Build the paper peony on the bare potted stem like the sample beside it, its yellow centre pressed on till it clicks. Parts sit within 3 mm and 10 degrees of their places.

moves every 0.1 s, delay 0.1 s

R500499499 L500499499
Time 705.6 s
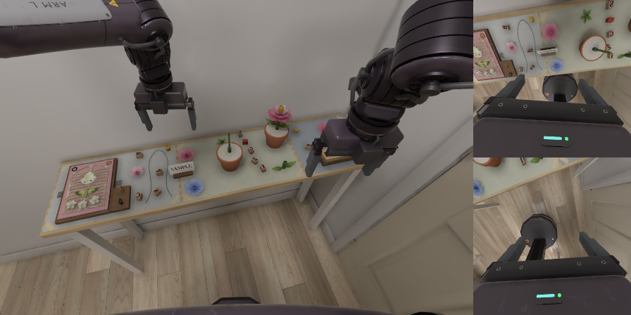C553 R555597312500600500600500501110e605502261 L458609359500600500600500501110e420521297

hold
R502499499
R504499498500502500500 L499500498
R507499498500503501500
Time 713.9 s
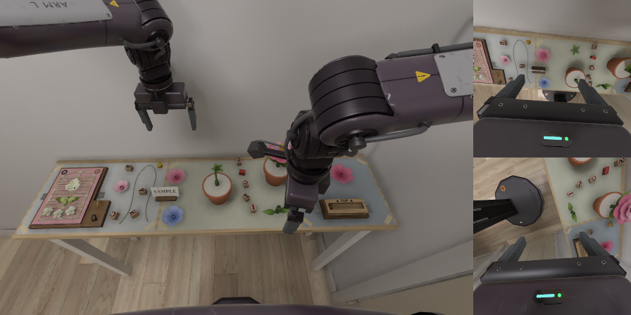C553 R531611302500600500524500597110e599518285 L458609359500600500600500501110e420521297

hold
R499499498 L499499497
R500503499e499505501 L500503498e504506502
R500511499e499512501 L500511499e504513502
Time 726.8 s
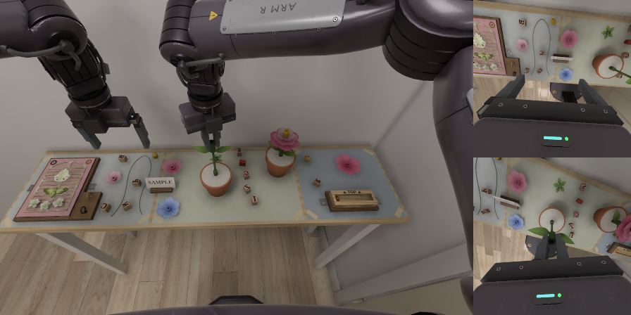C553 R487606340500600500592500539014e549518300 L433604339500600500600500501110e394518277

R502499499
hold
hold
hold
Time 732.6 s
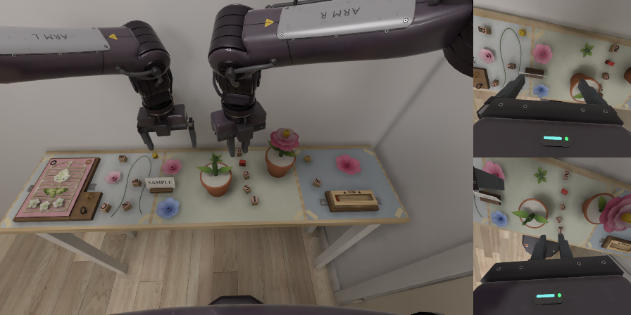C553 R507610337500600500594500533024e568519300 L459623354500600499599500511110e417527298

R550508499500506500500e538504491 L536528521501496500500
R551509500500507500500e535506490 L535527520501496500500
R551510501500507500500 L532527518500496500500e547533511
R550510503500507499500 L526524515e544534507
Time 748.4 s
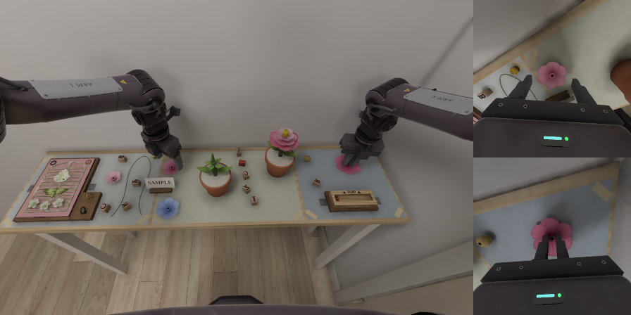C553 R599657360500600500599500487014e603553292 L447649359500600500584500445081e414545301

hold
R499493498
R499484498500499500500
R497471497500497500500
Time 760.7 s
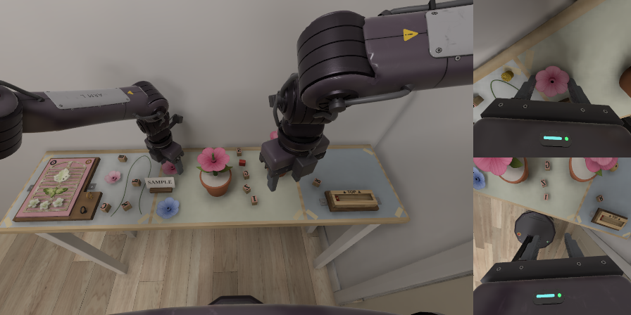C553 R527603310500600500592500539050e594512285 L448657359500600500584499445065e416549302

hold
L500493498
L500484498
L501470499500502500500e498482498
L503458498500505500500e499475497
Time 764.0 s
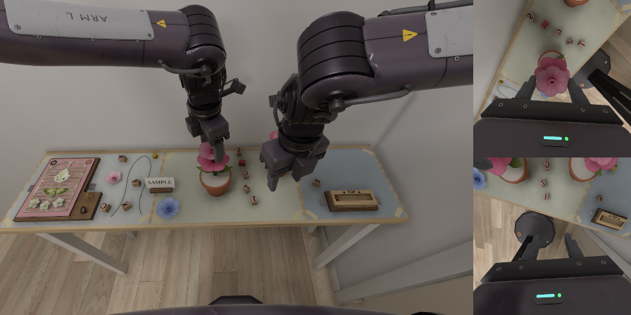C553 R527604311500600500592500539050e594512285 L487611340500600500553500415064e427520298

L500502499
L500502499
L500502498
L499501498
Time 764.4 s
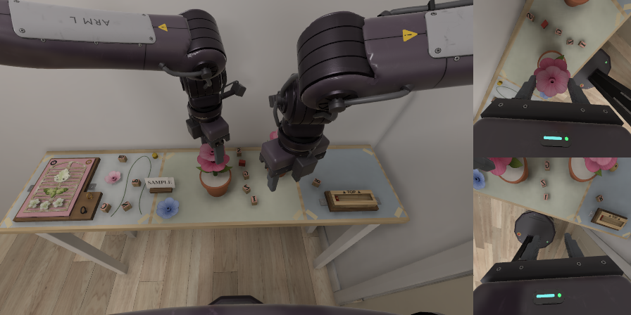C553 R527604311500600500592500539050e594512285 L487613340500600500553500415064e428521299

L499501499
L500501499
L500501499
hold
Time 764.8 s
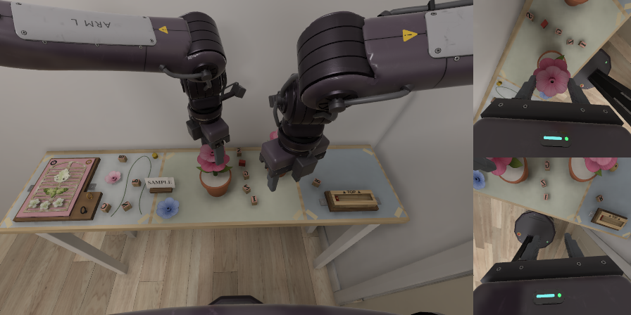C553 R527604311500600500592500539050e594512285 L487614340500600500553500415064e428521299

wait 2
L499500499
L499501499
L499504499
L499506499
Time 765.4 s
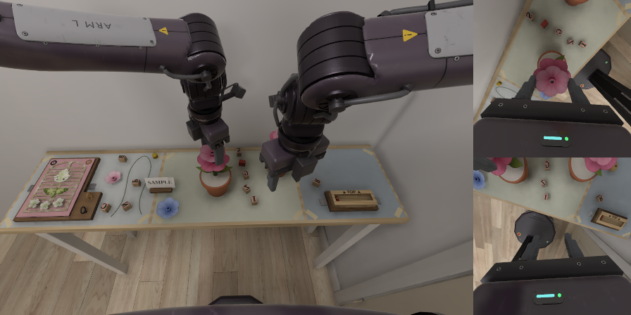C553 R527604311500600500592500539050e594512285 L487614340500600500553500415064e427521299

L500507499
L500507498
L499505498
L499503499e504500501
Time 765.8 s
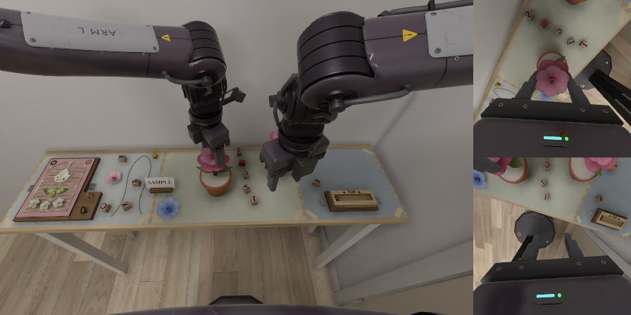C553 R527604311500600500592500539050e594512285 L487617340500600500553500415064e428523300

hold
hold
hold
L500499499500500500509
hold
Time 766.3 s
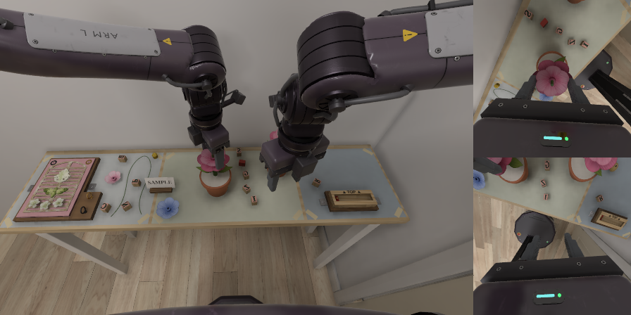C553 R527603311500600500592500539050e594512285 L487618340500600500553500415064e428523300

hold
hold
L499499498500500500491
L499494498
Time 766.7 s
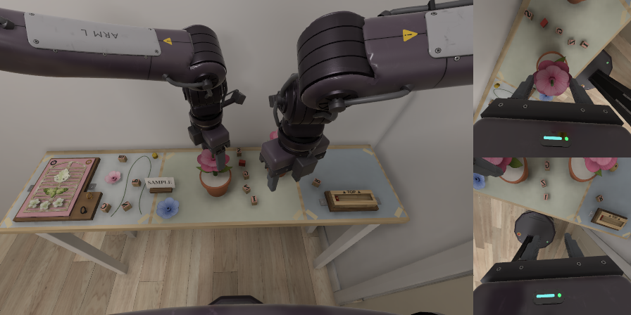C553 R527603311500600500592500539050e594512285 L487618340500600500553500415073e428523300

L498488498
L494486496500499500500
L486487494500498500500
L472492491500496500500
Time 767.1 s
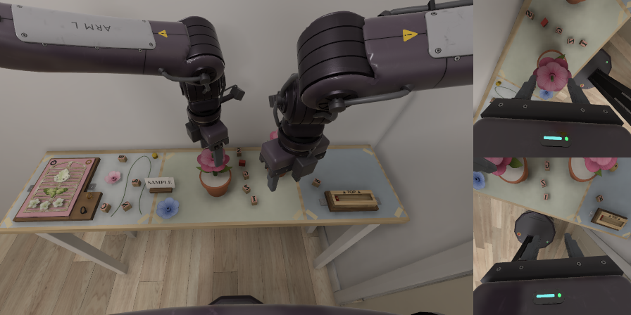C553 R527604311500600500592500539050e594512285 L486614339500600500553500415064e427521299

L460499489500494500500
L454505489500493500500e465502485
L451509491500492500500e466504483
L451512494500492500500e468507483
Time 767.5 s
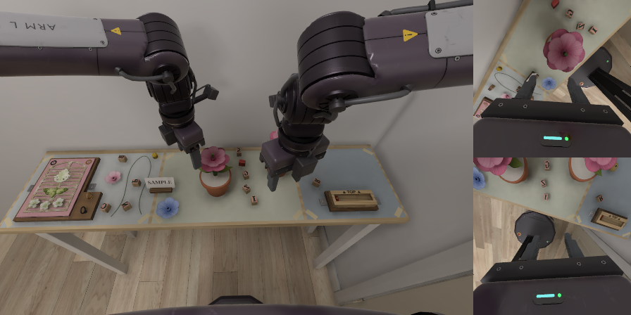C553 R528604311500600500592500539050e594513285 L470613336500600500560500420064e413520293

L452513496500491500500
L453514499500491500500
L453515501500491501500
L453516504500490501500
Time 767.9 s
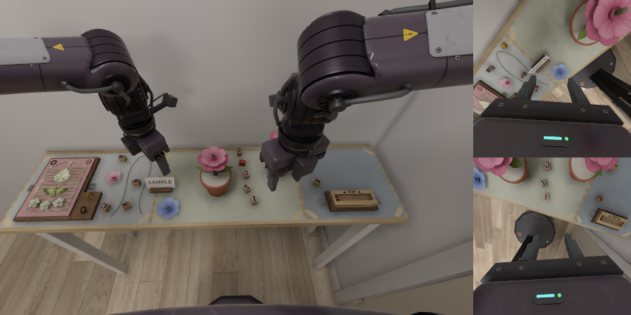C553 R528603311500600500592500539050e595512285 L449619335501600500570499429064e398524285

L454517506500490500500e485509489
L456518508500490500500e487514492
L456518510500491501500e488520495
L456520511500491501500
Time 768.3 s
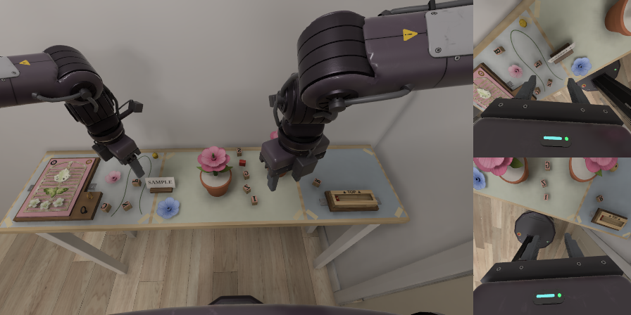C553 R528603311500600500592500539050e595512286 L428627338501600500580499440064e390530280

L458521513501491501500e495519501
L460522515501492500500e499519505
L465522515500494500500e503519509
L473521512500495501500e504518509
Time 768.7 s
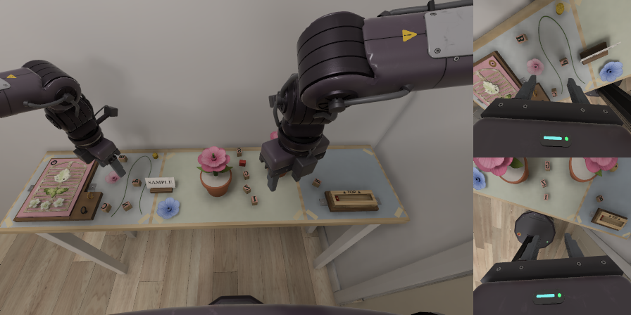C553 R528604311500600500592500539050e595513286 L410637344501600500587499451064e387539279

L481520509501496501500e505516509
L490517505
L498512501
L501507499
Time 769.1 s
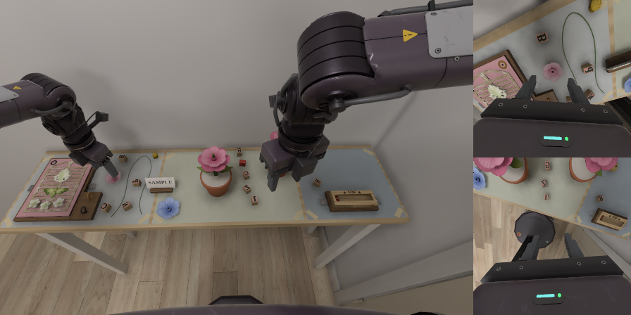C553 R528604311500600500592500539050e595513285 L400647349500600500590500456064e389546282

L502503499
L502501499
L501500499
hold
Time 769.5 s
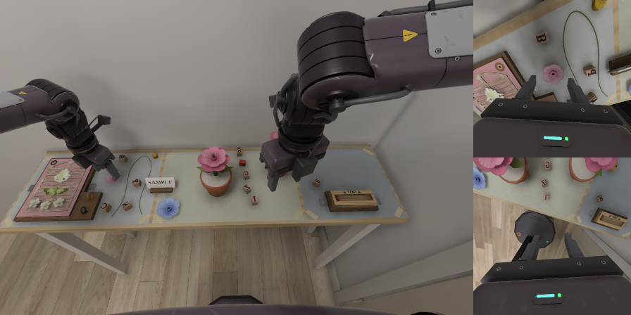C553 R528604311500600500592500539050e595513285 L400649349500600500590500456064e389546282

hold
hold
hold
L502499499
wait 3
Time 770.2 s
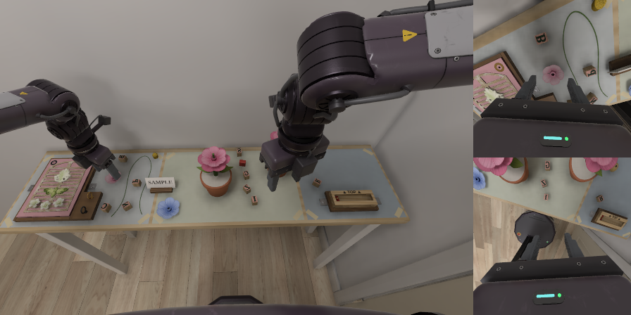C553 R528604311500600500592500539050e595513285 L401649349500600500590500456064e389546282

L502502499500499500500
L504506499500498500500
L504509499500498500500
L502511499500498500500
L501510499
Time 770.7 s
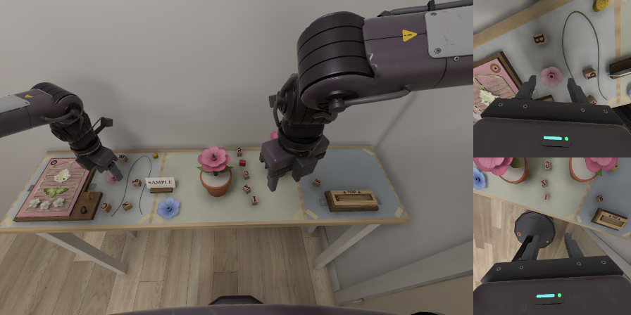C553 R528604311500600500592500539050e595513285 L402652349500600500591500458064e390549284

L501508500500500500488
L501505499
L501503499
L501501499
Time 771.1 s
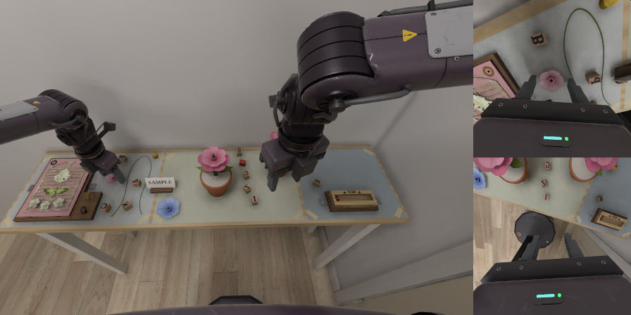C553 R528604311500600500592500539050e595513285 L402656349500600500591500459064e391550284

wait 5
L501499499500500500497
hold
hold
hold
hold
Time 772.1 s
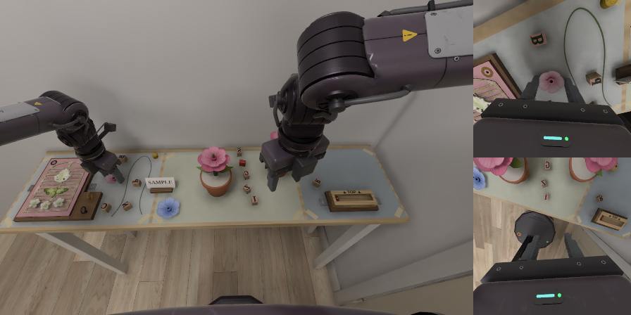C553 R528604311500600500592500539050e595513285 L402657349500600500591499459052e391550285

hold
hold
L501493498
L502485498
L507474497
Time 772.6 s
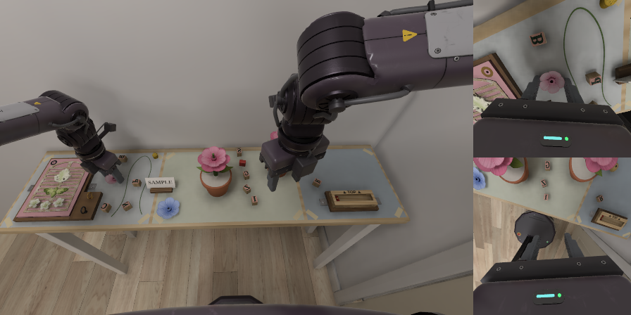C553 R528604311500600500592500539050e595512285 L402656349500600499591499459049e390550284

L514465495
L523460493e499480496
L531461493
L536464493
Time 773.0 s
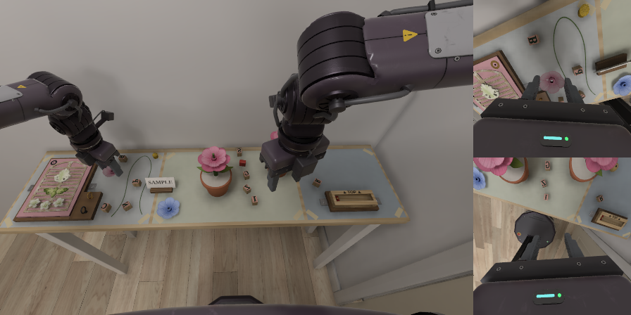C553 R528603311500600500592500539050e595512285 L408642348500600500591500459049e388543281

L539466494
L542469494
L544472494e515480511
L545474494e519477513
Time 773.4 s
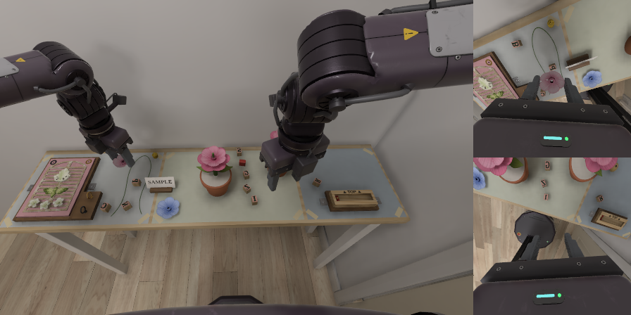C553 R528603311500600500592500539050e595512285 L424627345500600500591500459049e390537282

L546475495e523477514
L547477495e525479514
L547478496e527478513
L547481495500501500500e529482514
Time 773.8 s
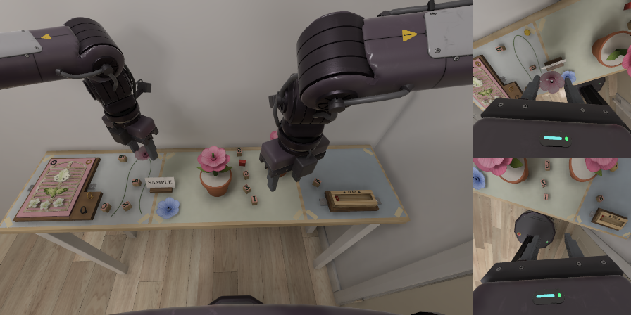C553 R528603311500600500592500539050e595512285 L444616343500600500591500459049e399527287

L548482495e530486514
L549484496e534484513
L549486496e536485512
L547488496e534492512
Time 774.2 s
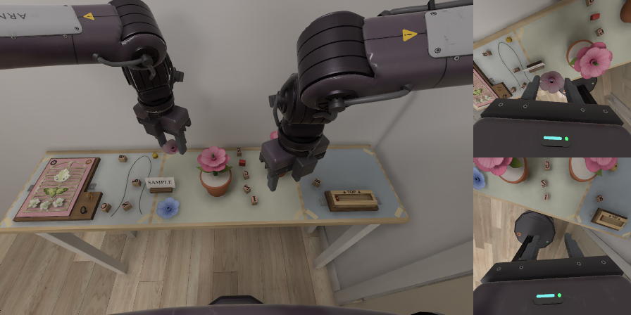C553 R528603311500600500592500539050e594512285 L465609341500600500591500458049e412519292

L543492497e531498512
L535498497e526501510
L526502498e521503508
L514506499
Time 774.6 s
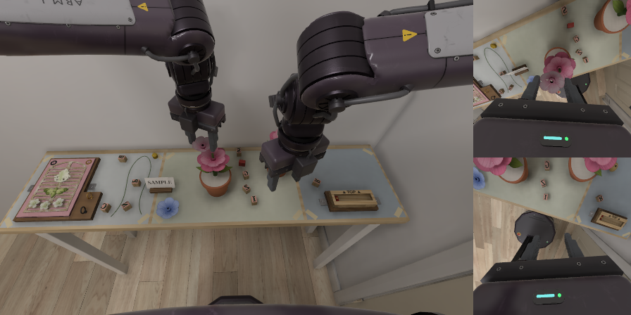C553 R527604311500600500592500539050e594512285 L483606340499600500591501458049e425517296

L505509499
L500508498
L499504498
L499501499
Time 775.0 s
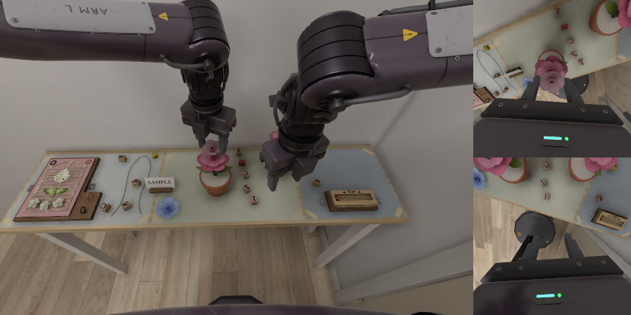C553 R527603311500600500592500539050e594512285 L487609339500600500591500458049e428519298

hold
L499500499
hold
hold
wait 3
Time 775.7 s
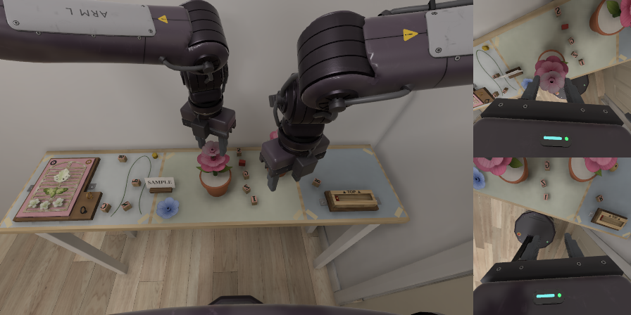C553 R527603311500600500592500539050e594512285 L487609339500600500591500458049e428519298

L498500499
hold
hold
hold
L500501499
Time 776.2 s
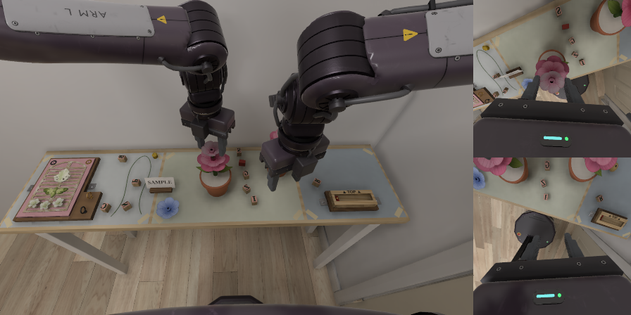C553 R527603311500600500592500539050e594512285 L487610340500600500591500458049e428519298

L500503500
L499503500
L499503499
L500503498
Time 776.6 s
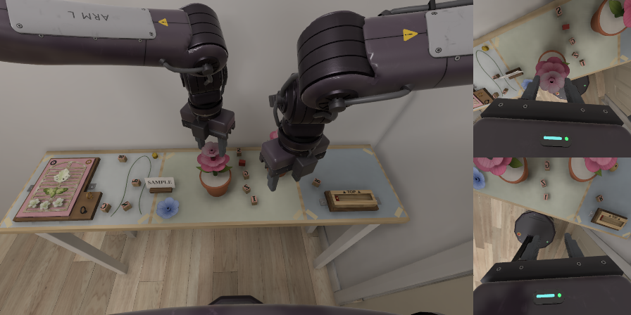C553 R527603311500600500592500539050e594512285 L487611340500600500591500458049e428519298

L500502498
L500502499
hold
L499501499
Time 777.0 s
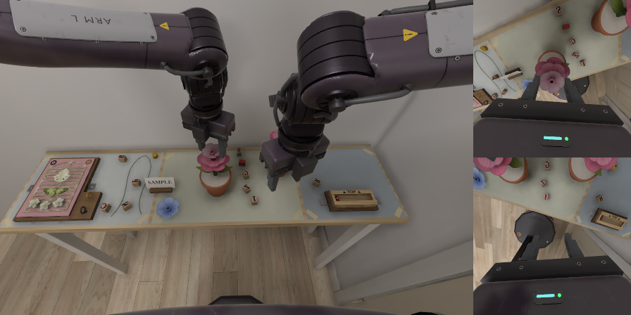C553 R527603311500600500592500539050e594512285 L487612340500600500591500458049e428520299

L499501499
hold
hold
hold
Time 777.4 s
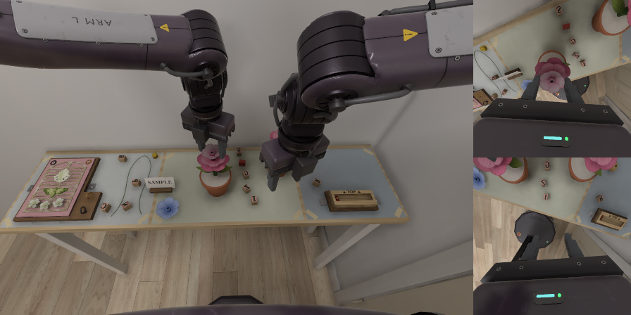C553 R527603311500600500592500539050e594512285 L487613340500600500591500458049e428521299

hold
L500501499
L500502499
L500504499
L500505499
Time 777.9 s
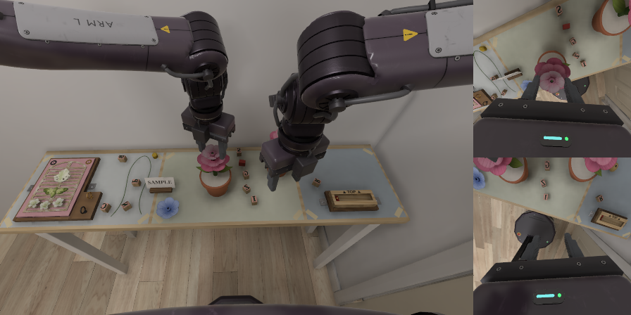C553 R527603311500600500592500539050e594512285 L487614340500600500591500458049e428521299

L499504498
L499502498
hold
hold
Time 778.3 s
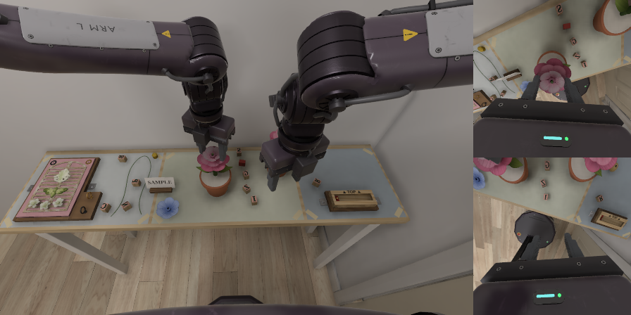C553 R527603311500600500592500539050e594512285 L487615340500600500591500458049e428522300

L500500499
hold
hold
hold
L499499498500500500509
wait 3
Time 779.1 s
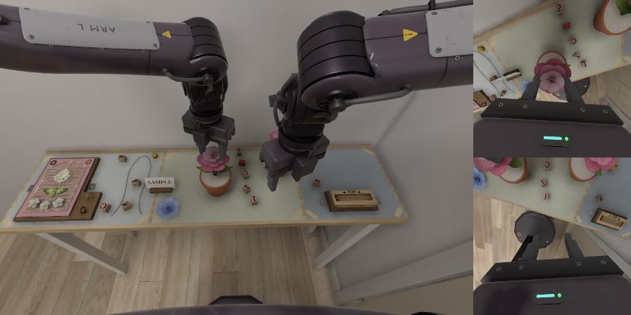C553 R527603311500600500592500539050e594512285 L487615340500600500591500458050e428522300

hold
hold
L500496499500500500478
L500490499
L497483501501499499500
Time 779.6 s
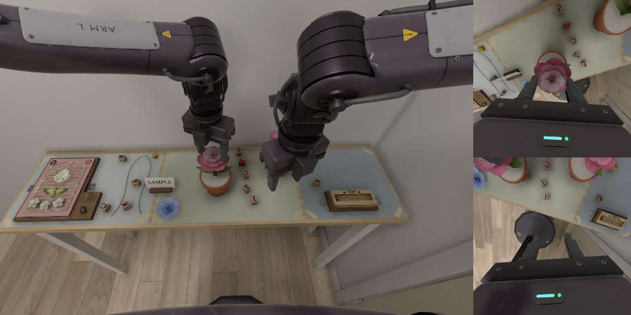C553 R527603311500600500592500539050e594512285 L487615340500600500591500458058e428522300

L491477504501498499500e495488493
L481480509501497499500
L469491515502495499500
L460503520503493499500
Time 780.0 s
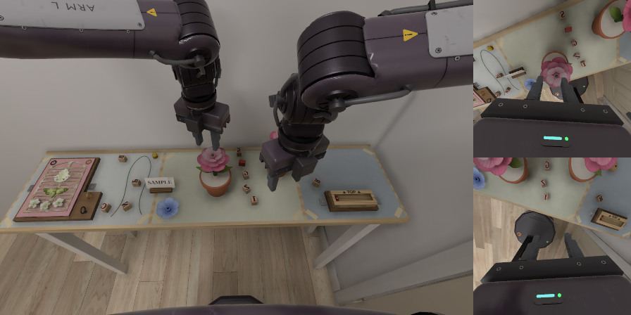C553 R527603311500600500592500539050e594512286 L483607342501600501592500461036e425518297

L457512523504492499500
L457518523504491499500
L458522521504491499500e482513497
L459524521505490499500e485513498
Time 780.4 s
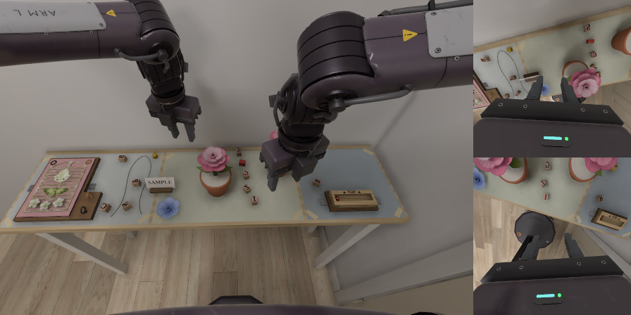C553 R528603311500600500592500539050e595512285 L463612354503600507596499473036e413523294

L460526521505490500500
L462528520505491500500e486524501
L463530520505491500500e486528501
L464531519505491500500
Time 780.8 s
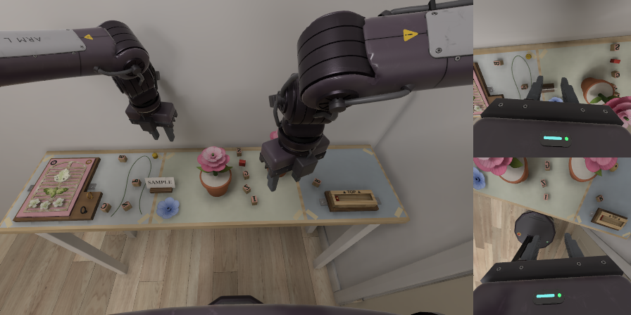C553 R528603311500600500592500539050e594512285 L448623362502599513599500486036e407529294

L466532517504492500500
L472531514503494500500
L479529511503495500500
L488524506
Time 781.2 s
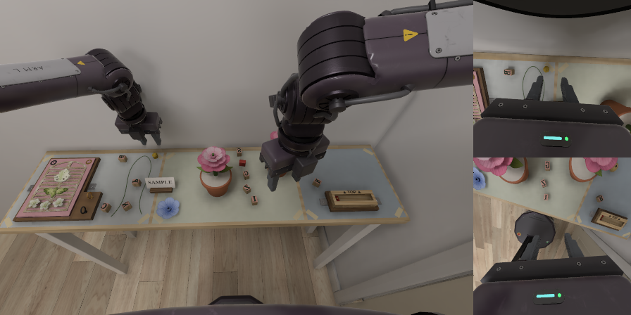C553 R528603311500600500592500539050e595512285 L433638371500598518600500498036e404539295

L495517502502499500500
L500511499501499500500
L501505498
L501502499
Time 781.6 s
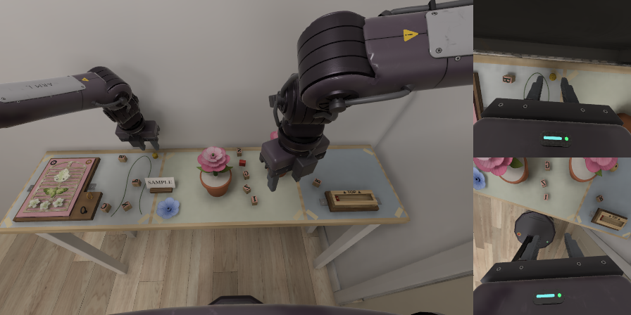C553 R528603310500600500592500539050e595512285 L430646373500598521600500501036e404545295

hold
hold
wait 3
L501499499
L502499499
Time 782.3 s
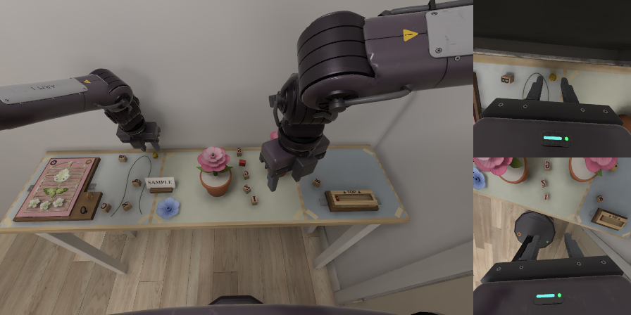C553 R528603311500600500592500539050e595512285 L430647373500598521600500501036e405545296

hold
hold
hold
L501502498
L501507499e506502504
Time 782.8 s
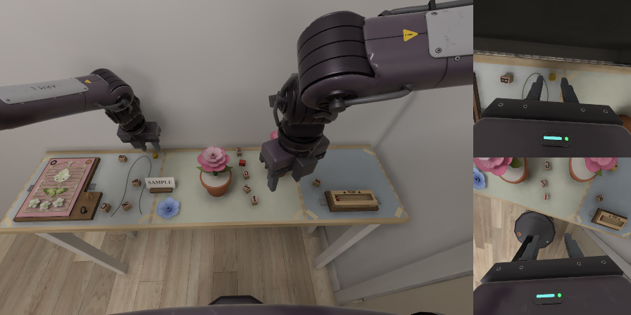C553 R528603311500600500592500539050e595512285 L430647373500598521600500501036e405545296

L501510499
L502511499
L501511499
L501509499
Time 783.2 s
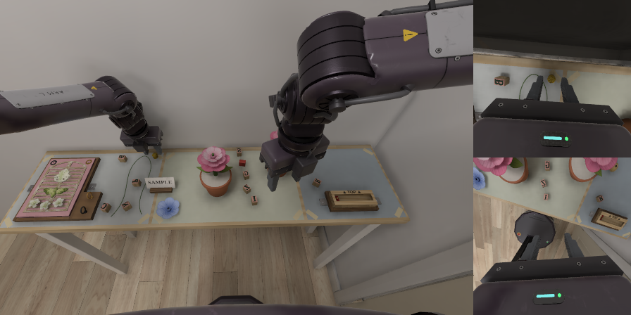C553 R528603311500600500592500539050e595512285 L431652373500598520600500501036e406547297

L501505499
L500503499
L500501499
hold
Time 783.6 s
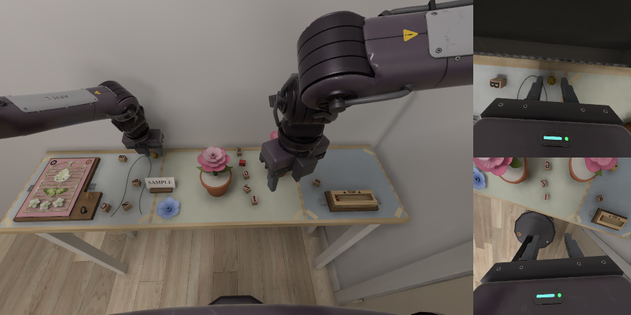C553 R528603311500600500592500539050e595512285 L431655373500598521600500501036e407549297

L500499499500500500474
hold
hold
hold
hold
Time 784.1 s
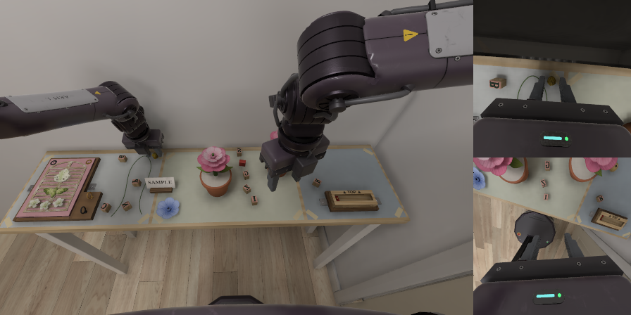C553 R528603311500600500592500539050e595512285 L430655373500598520600500501022e407549297

hold
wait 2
L501492499
L502484498
L506472495500501500500
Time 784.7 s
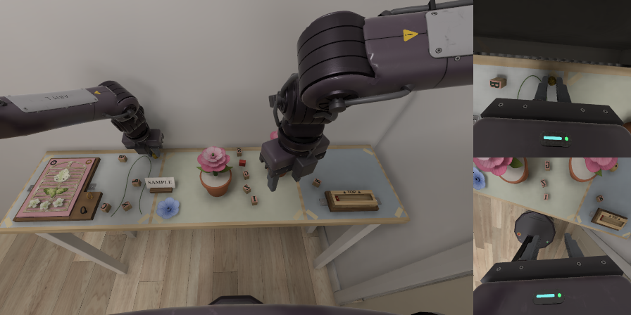C553 R528603311500600500592500539050e595512285 L431654373500598520600500501017e407548297

L512462492500503500500
L520457488500504500500
L527458483500504500500
L532461481500504500500
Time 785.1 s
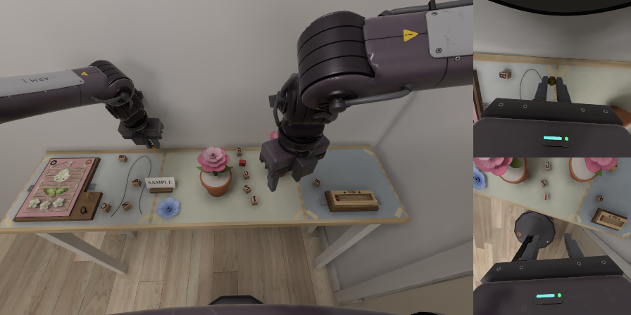C553 R528603310500600500592500539050e595512285 L436639370501598521600500497017e403541294

L535463480499505500500
L537465478499505500500e508481500
L538467478500505500500
L539469477500505500500
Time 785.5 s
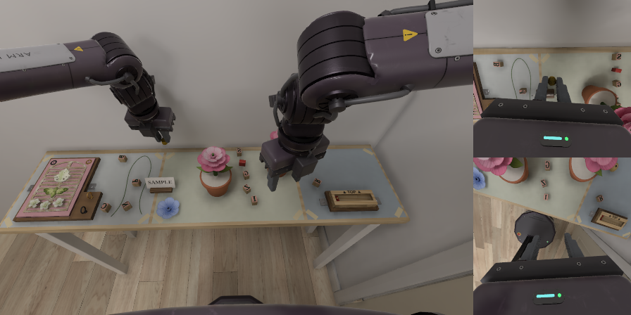C553 R528603311500600500592500539050e595512285 L450623361502598521600500490017e403532292

L540471476500506500500
L541474476499506500500
L541476475499505500500e519485506
L541479476500504500500e519485505
